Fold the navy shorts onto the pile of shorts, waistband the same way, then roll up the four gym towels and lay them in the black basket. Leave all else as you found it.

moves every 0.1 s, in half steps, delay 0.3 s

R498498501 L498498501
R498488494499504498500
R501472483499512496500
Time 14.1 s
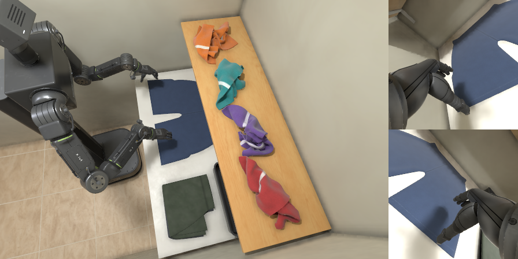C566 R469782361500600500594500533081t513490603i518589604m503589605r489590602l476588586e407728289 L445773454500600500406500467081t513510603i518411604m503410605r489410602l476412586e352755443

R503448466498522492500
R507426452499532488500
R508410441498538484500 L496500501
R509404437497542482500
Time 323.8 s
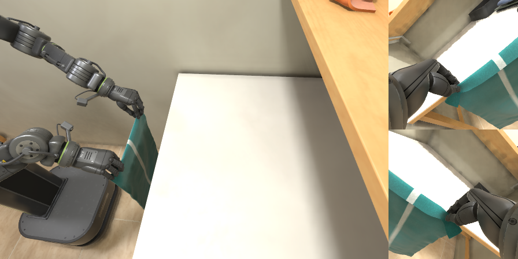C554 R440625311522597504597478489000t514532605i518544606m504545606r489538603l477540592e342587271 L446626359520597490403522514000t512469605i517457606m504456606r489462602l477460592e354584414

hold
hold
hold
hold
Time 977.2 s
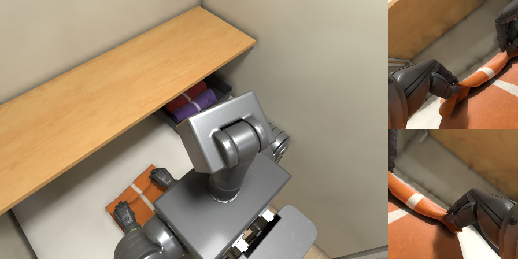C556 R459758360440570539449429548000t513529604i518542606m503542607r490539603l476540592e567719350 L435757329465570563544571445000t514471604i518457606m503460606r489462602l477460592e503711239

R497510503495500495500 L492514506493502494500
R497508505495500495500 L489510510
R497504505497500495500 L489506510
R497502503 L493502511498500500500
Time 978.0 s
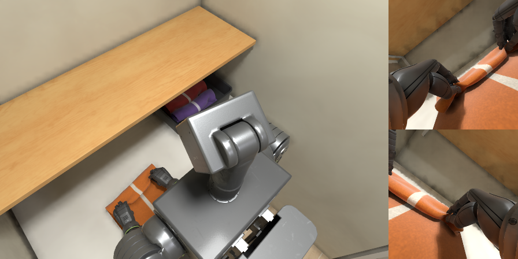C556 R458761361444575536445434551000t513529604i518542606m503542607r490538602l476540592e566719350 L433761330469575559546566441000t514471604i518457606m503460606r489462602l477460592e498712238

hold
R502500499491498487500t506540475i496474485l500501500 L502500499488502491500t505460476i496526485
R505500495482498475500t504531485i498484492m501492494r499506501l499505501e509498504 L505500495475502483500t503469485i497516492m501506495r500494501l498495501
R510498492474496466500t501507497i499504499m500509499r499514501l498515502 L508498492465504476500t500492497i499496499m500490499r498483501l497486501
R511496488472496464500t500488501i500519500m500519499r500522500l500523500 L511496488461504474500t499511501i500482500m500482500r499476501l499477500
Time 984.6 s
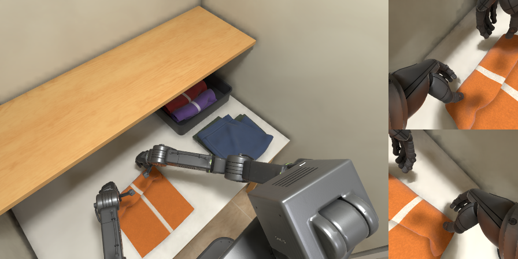C556 R451752368499600490421505561036t513515604i518563605m503564605r490564602l476565592e545701344 L426752338510599500555495417036t513485605i518437606m504436605r490436602l477434592e458704246

hold
R500504502495500495500t500498500i500502500m500501500r500502500l500502500 L498504501495500497500t500502500i500498500m500499500r500499500l500499500
R495512503492498490500 L495510505487502493500
R491522504487498484500 L492522506483502487500l500499500
R491532502486498482500 L494530507481502487500m500499500
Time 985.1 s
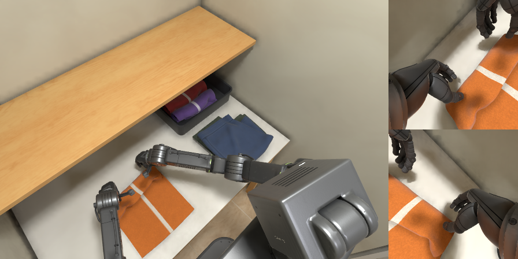C556 R451752368499600490421505561036t513515604i518563605m503564605r490564602l476565592e545701344 L426752338510599500556495417036t513485605i518437606m504436605r490436602l477434592e458704246

R496538501489498485500e451458500 L495538503486502490500
R500540500e462466503 L500540502
R504536501e473474501 L502538500
R504532501e478480496 L504534499
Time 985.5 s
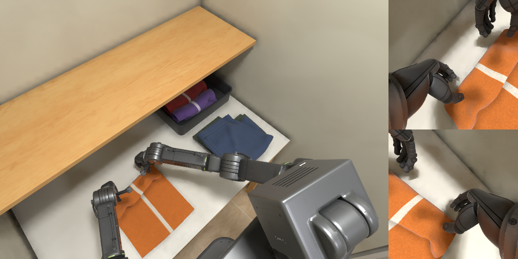C556 R450756368506599485421514560039t513514604i518565605m503565605r490565602l476567592e539697344 L425756338516598492554485417039t513486605i518435606m503435605r490435602l477433592e457702252

R504526501e481482495 L502528499
R504520499e483486494 L502520499
Re489490495 L500512498
hold
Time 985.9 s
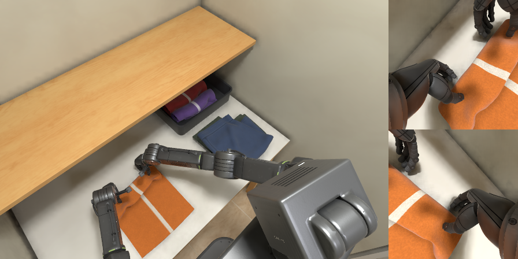C556 R450762368510598482421519559039t513514604i518565605m503565605r490565602l476567592e534693344 L425762339518598489553481417039t513487605i518435606m503435605r490435602l477433592e458702256

hold
hold
Rt499503500i500497500m500498500r500498500l500497500 Lt499497500i500503500m500503500r500503500l500501500
Rt499505500i500495500m500495500r500496500l500495500 Lt499495500i500505500m500505500r500505500l500503500
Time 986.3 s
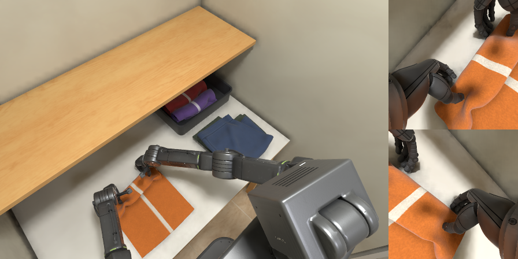C556 R450765368510598482421519559039t513514604i518565605m503565605r490565602l476567592e532691343 L425765339518598489553481418039t513487605i518435606m503435605r490435602l477433592e458702257

R502500499i500495500r500496500l500495500 Li500505500m500505500r500505500
Ri500495500m500495500r500495500l501495500 Lt499495500i500506500m500505500r500505500l500504500
Rt500504500i500495500m500496500r500496500l501495500 L502502500t499494500i500506500m500505500r500505500l500504500
Rt500505500i500495500m500496500r500496500l500495500 Li500506500m500505500r500505500l500504500
Ri500495500m500495500r500496500l500495500 Lt500493500i500506500m500505500r500505500l500504500
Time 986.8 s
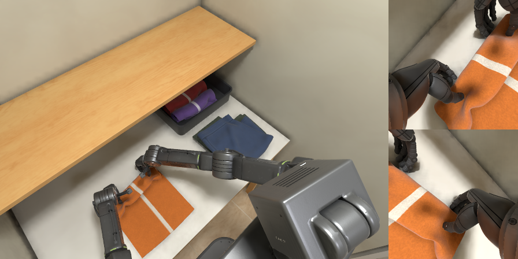C556 R450765368510598482422519559033t513515604i518561605m503561605r490562602l476562592e532691343 L425765338518598489553481418034t513485605i518439606m504439605r490439602l477436592e458702257

Rt500506500i500494500r500496500l500495500 Lt500498499i500506500m500505500r500505500l500505500
Rt500506500i500494500m500495500r500496500l500495500 Li500506500m500505500r500505500l500505500
Rt500507500i500494500m500495500r500496500l500495500 Li500507500m500505500r500506500l500506500
Rt500505499i500494499m500495500r500496500l500495500e499494506 Li500507500m500505500r500506500l500506500
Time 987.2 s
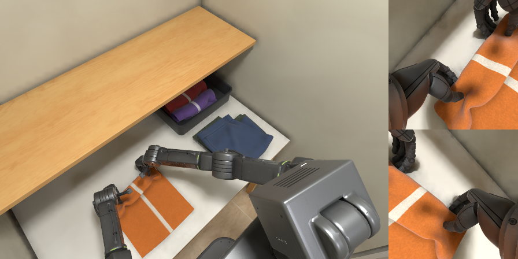C556 R450764368510598482421519559026t513517605i517555605m503556605r490557602l477557592e532691343 L425765338518598489553481418026t513484605i518446606m504445605r490445602l477440592e458701257

Rt500503499i500493499m500495500r500496500l500495500 Li500508499m500505500r500506500l500506500
Ri500494500m500495500r500496500l500495500 Li499508498m500505500r500506500l500506500
Ri500495500m500495500r500496500l500495500 Li499508498m500506500r500506500l500506500
Ri500493499m500495500r500496500l500495500 L502502499m500506500r500506499l500506500
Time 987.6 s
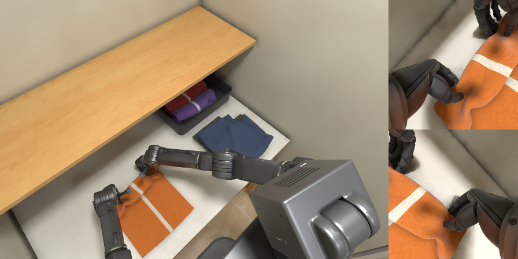C556 R450764368510598482421519559019t513518605i518549606m503550605r490552602l477550592e532691343 L425765339518598489553481418021t513485604i518452606m504451605r490452603l477447592e458701257

R504502499i500493498m500494500r500496500l500494500 Lm500506500l500506500
Rm500494499r500496500 Lt500487498i500505498m500503498l501505499
Rt499506500i500497499m500498499r500494500 Lt502470492i498512494m501506496r500502500
Rt501523495i498490496m501495497r500493500 Lt504456482i497519489m501510493
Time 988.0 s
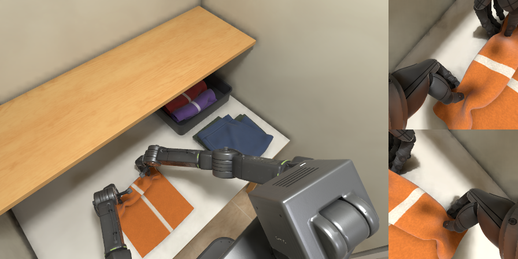C556 R450765368510598482421519559015t513517605i518544606m503545606r490547602l476544592e532690344 L425765339518598489553481418015t513486605i518459605m503457606r490459603l476455592e458702257

Rt503538485i497482490m501490494l501500500 Lt504454478i496521487m501512493l500501500
Rt505545476i497477486m501487492 Lt504457478
R502502500 Lt504457477m501514493
Rm500488493 Lt504457477
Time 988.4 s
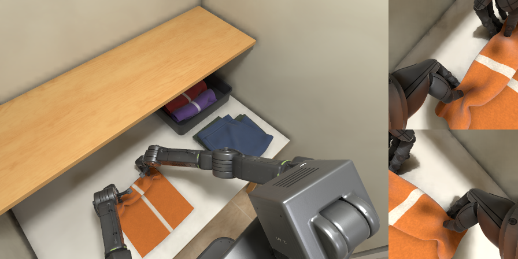C556 R450765368510598482421519559009t513520605i517539604m503542606r490541602l476540592e532690344 L425765338518598489553481418006t515480604i518462604m504460605r489461603l477460591e458702257

Rt505541476m501487493 Lt504456476
Rm501486493
Rt505541476
R504500499503502505500t505542476 L502500499503498503500
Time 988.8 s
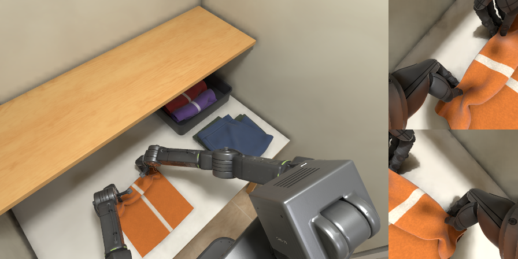C556 R450765368510598482421519559001t514525604i518539604m504540605r490539602l477540592e532690344 L425765338518598489553481418004t515478604i518461604m504461606r489461603l477460591e458702257

R504496499508502510500 L502496499511498507500
R507488496514502518500e551530526 L503490497519498513500
R510482494518502525500t505542475e565536529 L506484493526496519500
R511478490523504531500e572538527 L506478491531496523500
R513476489524504535500 L509474490535496525500
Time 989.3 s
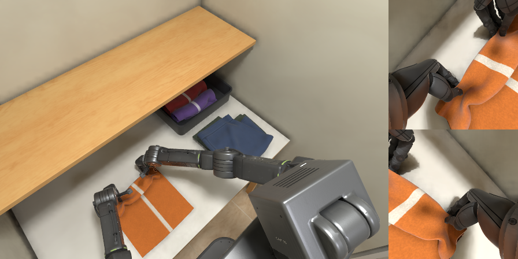C556 R450764369508598483421516560000t514526604i518539604m503539606r490538602l477540592e534692345 L425764339517598490554483417004t515478604i518461605m504461606r489461603l477460591e459702256

R513474489525504538500 L509472490537496526500i496524485
R513472489525504538500 L511472488539496526500
R514472487527504538500 L511472488539496525500
R514474487528504536500 L514474487539496525500
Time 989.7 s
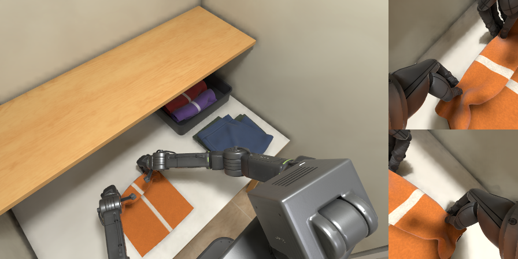C556 R450761368494600495422498562000t514527604i518540605m503539606r490538602l477540592e545698349 L425762338506600506556501417004t515476604i518459605m504460606r489461603l477460591e461706246

R516476486528504536500 L514474487539496526500
R516478486528504536500 L516476486537496526500
R519480482527504538500 L517478484537496526500
R519480482527504538500 L517480482537496526500m502515490
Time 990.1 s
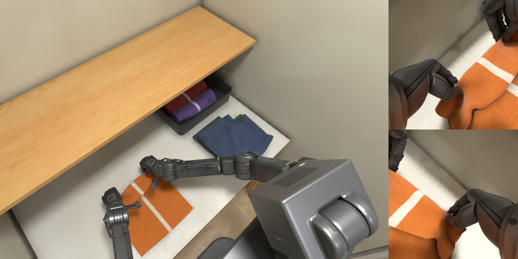C556 R452757367474596510426474561000t514528604i518540605m503539606r490538602l477540592e555704348 L426757337493596526556526421004t515475604i518458606m504460607r489461603l477460591e467711237

R522484479528504536500 L520484480539496526500
R525490475528504536500e534528457 L522488477539496526500m502515490
R528496470525502533500 L525496473535496524500t504461477
R529502468521502530500 L526502472530496520500
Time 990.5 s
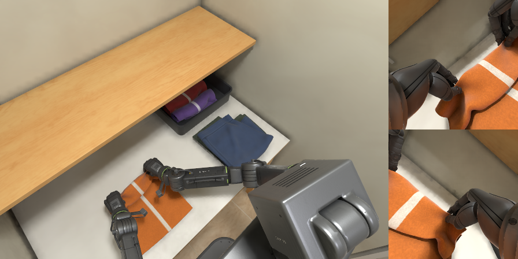C556 R453754365457587525434451557000t514528604i518541605m503540606r490538602l477540592e562710342 L428754335479587544552548430003t515474604i518457606m503459607r489461603l477460591e477716231

R529506466517502523500 L526508470523496516500
R529510468512502518500 L526510470517496513500
R529510468508500510500 L526512470512498509500
R528514470 L528512472
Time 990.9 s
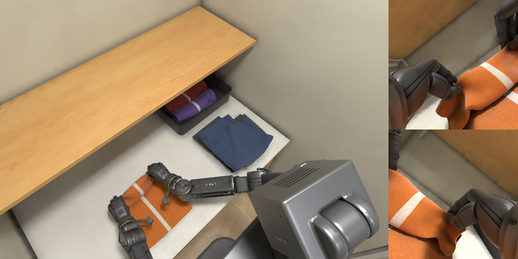C556 R457752362443574537445433550000t514529604i518541605m503540606r490538602l477540592e567715335 L431752332468574559546567442003t515473603i518456606m503459607r489461603l477460591e492720230

R528514470 L528514472501500502500
R528514472500500500500 L527514474498500500500
R528514472497500497500 L525514473497500497500
R525514473496500493500 L525516473493500494500
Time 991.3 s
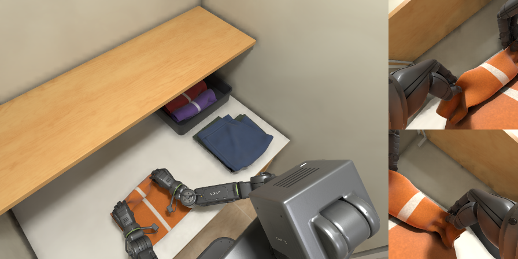C556 R461754357438567541451426546000t514529604i518541605m503540606r490538602l477540592e571716333 L435754328464567565543574448003t515472603i518455606m503459607r489461603l477460591e500721229

R523516475492500490500 L523518475491500494500
R520518478492498490500 L520518478489500493500
R517518484492498490500 L516516486489500493500
R511514488492498492500 L511514490489500493500
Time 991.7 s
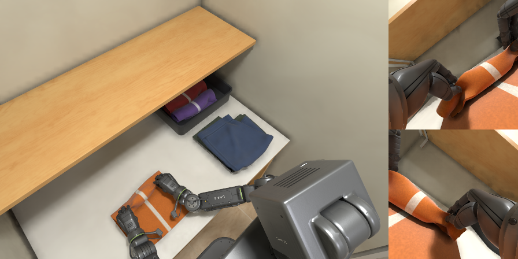C556 R465757352439568540450428547000t514529604i518541605m503540606r490538602l477540592e574717331 L439757324464569563544572446003t515472603i518456606m503459607r489461603l477460591e504720225

R508510494 L506510493
R503506497497500495500
R502502499 L503504497499500498500
L502502499
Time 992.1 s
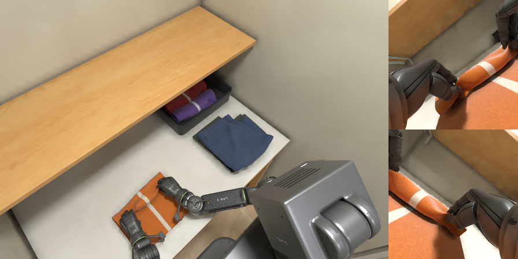C556 R468760349443573537445433550000t514529604i518541605m503540606r490538602l477540592e577718329 L441759321467574559546567442003t515473603i518456606m503459607r489461603l477460591e504720222

hold
hold
R505500495490500489500t505538477i496476486r499500500 L505500495488502491500t503463478i496527484m502515490r500501499l500499500
R509500490481498477500t502527487i498488494m501497496r499508501l498507501 L508500492475504483500t501474488i498516492m501505495r499494500l498493501
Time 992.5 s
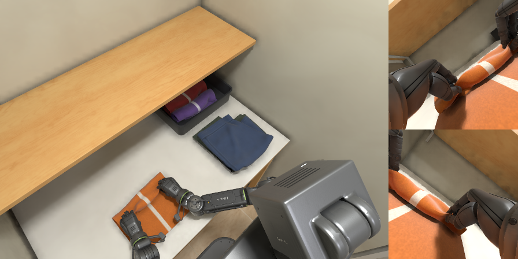C556 R468760349444575536444434551000t514529604i518541605m503540606r490538602l477540592e577718329 L442760320468575558547565441003t515473603i518456606m503458607r489460603l477460591e504720221

R512498486474496466500t499503498i500508500m500512500r499517501l497518501 L512498486465504476500t498496498i499495499m500489499r499484501l498484502
R512496485472496464500t498487501i500520501m500520499r500526501l499525500 L514498485461504474500t497512501i500483500m500479499r500479501l500476500
R509496488471494461500t498483501i500523499m500522500r500519500l501518499 L511498488460504471500t497515502i500481499m501483499r501481499
R506496491471494461500t499483501i499519499m500516499r501510499l502510499 L508498494460504471500t498516501i500483498m501484498r502490498e404476490
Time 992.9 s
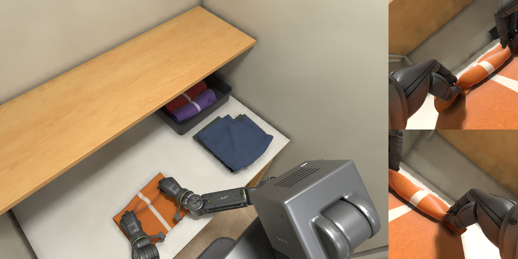C556 R469761349448579533441439553000t514529604i518541605m503540606r489540602l477541592e578718329 L442760320471579554549561437004t515473603i518455606m503457607r489459603l476459592e501719219

R503496497469494461500t500493500i499508499m500507499r501503499l502504499 L505498497460504471500t500507501i500492499m501493499r501495499l501495499
R500498498469494461500t500499500i499501500 L502498499460504471500t500501500i500499500m500498500
R500498500469496461500e457476545 L502496500460506471500m500502500r500499500
R500496500471496461500 L500496502459506473500t500498500
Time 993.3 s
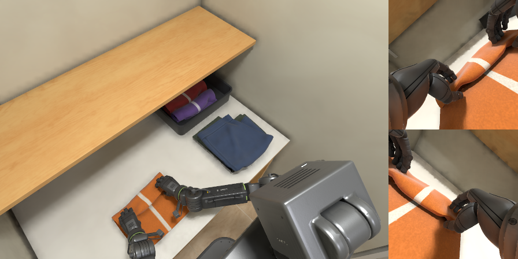C556 R471761346465592518430461560036t512515605i518564605m503564606r489564603l476564592e577717333 L444761318485592536555538425037t512485605i518436605m503437606r489437603l476436592e488716215

R500490500477496469500 L500490502468504479500i500501500
R498484500483496477500 L500484502477504486500
R497476503489498485500 L499476504484502490500r500499500
R494468507490498489500 L496468507488502491500
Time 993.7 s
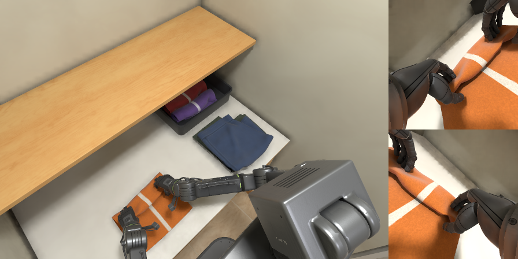C556 R471761346485599501423488562039t513514605i517565605m503565605r490565602l477567592e572713340 L445761317500599515557512419039t512487605i518435605m504435605r490435602l477433591e476713219

R486462513490498489500 L486462515488502491500
R478460523491498487500 L479460526488502491500
R469466531491498487500 L469466533488502491500
R463472538490500489500e447464530 L465472541487500493500
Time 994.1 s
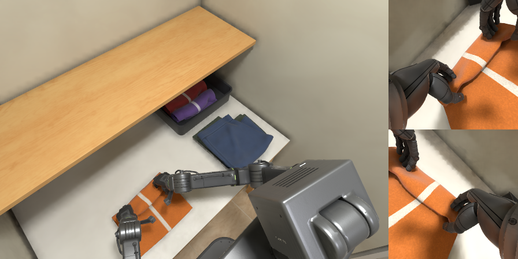C556 R471758346496600493421501562038t513514605i517565605m503565605r490565602l477567592e567711343 L445758317508600503556498417038t512486605i518435605m504435605r490435602l477433591e470712223

R466480537492500492500e453462531 L468480537491500494500
R474486530495500495500e460464529 L474486530493500496500
R485492519e475476518
L494496509
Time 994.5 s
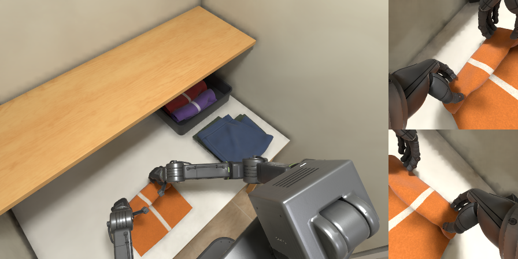C556 R467753350503599487421510560038t513514605i517565605m503565605r490565602l477567592e560707346 L440753322513599496555490417038t512486605i518435605m504436605r490435602l477433591e465710231

R500498502500500500500
hold
hold
hold
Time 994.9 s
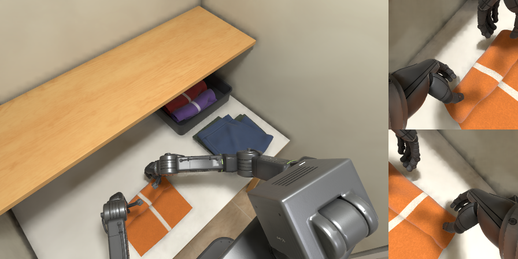C556 R463751354505599485421513560038t513514605i517565605m503565605r490565602l477567592e556703350 L437751326515599493555486417038t512486605i518435605m504436605r490435602l477433591e463708236

hold
hold
L505498497
hold
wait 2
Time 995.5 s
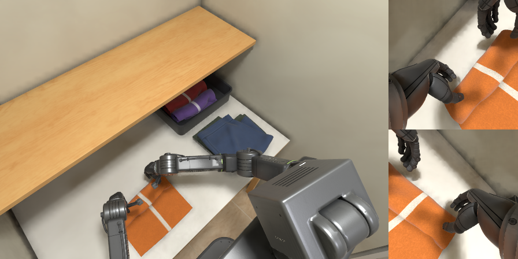C556 R463751354505599485421513560038t513514605i517565605m503565605r490565602l477567592e556703350 L437751326515599493555486417038t512486605i518435605m504436605r490435602l477433591e463708237

hold
R499502504499500498500 L499502504498500500500
R494506509 L494508507497500497500
R488514515495500495500 L488516514495502497500
R483520518495500495500 L486524515493502494500
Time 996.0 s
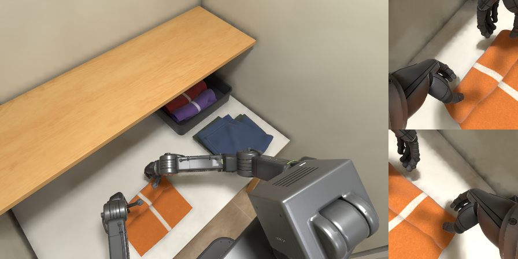C556 R463751354505599485421513560038t513514605i517565605m503565605r490565602l477567592e556703350 L437751326515599493555486417038t512486605i518435605m504436605r490435602l477433591e463708236

R486528515496500493500 L488530514
R491532510495498495500 L494534509495500497500
R497536505 L499536504
R500538502 L502536500
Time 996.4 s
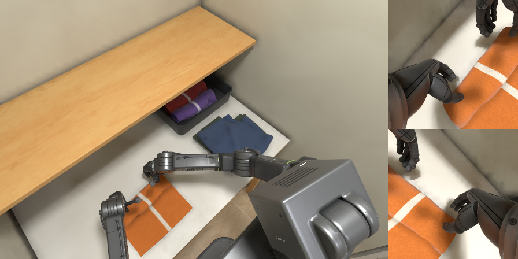C556 R461754357508598483422517560038t513514605i517565605m503565605r490565602l477567592e553701350 L435754328517598490554482417038t512486605i518435605m504436605r490435602l477433591e462708240

R502536500 L502534499
R502534500 L502532499
R502526499 L502524499
R502520499 L502518499
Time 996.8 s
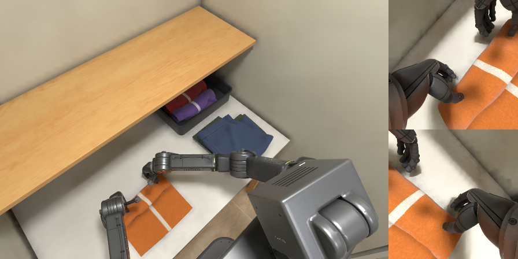C556 R460760358510598481422520559038t513514605i517565605m503565605r490565602l477567592e549701348 L434760328518598488553480418038t512486605i518435605m504436605r490435602l477433591e463708243

L502512499
hold
hold
Lt501498499
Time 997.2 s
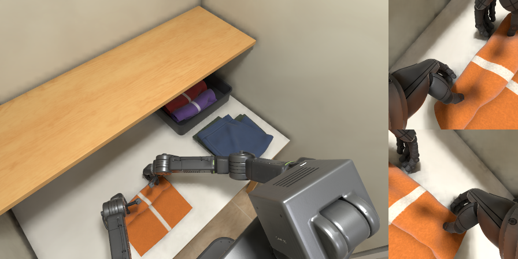C556 R460764358510598481421520559038t512514604i517565605m503565605r490565602l477567592e548701347 L434764328518598488553480418039t512487605i518435605m504436605r490435602l477433591e463708244

Lt501497499
hold
Rt501501500i500499500m500499500r500498500l500498500 Li500502500m500501500r500502500l500503500
Rt500505500i500496500m500496500r500495500l500495500 Lt500495500i500505500m500504500r500505500l500506500
Ri500496500r500495500l500495500 Lm500504500l500506500
Ri500496500m500496500r500495500l500495500 Lt500495501i500505500m500504500r500505500l500506500
R502504500t500505500i500496500m500496500r500494500l500495500 Li500505500m500504500r500505500l500505500
